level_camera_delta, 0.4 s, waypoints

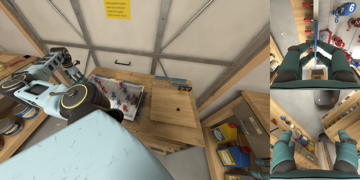R 367 314 -57, 0 100 0, -60 0 80, 112, tips 19 -66 131, 19 66 131, -19 66 131, -19 -66 131. L -438 488 505, 1 100 -1, 96 -1 -29, 0, tips 19 8 130, 19 -6 130, -19 -6 130, -19 7 130. Base. Head 53 50. Camera 604, 0 77 64, 100 0 0

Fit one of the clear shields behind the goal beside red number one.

R501500499 L501516500500500500500t500477486i500534475m500531477r500466475 B500500500 E499500
